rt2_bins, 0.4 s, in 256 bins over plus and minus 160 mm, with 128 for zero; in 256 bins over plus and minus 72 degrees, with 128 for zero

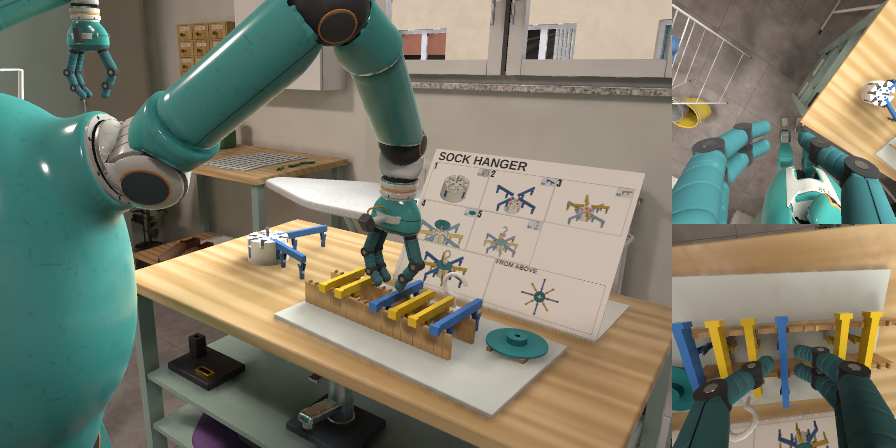R 202 -560 97, 5 5 -100, 56 83 7, 20, tips 0 -19 145, 12 19 147, -12 18 147. L 490 128 387, 0 0 -100, 0 -100 0, 30, tips 0 24 146, 12 -23 147, -12 -23 147. Base. Camera -675 -609 453, 95 15 -28, 16 -99 0

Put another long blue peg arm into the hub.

0 129 128 119 128 129 127 214 128 128 128 128 128 128 128 128 128 128 128 128 128 128 128 196 128 128 128 128 128 128 128 128 128 128 128 128
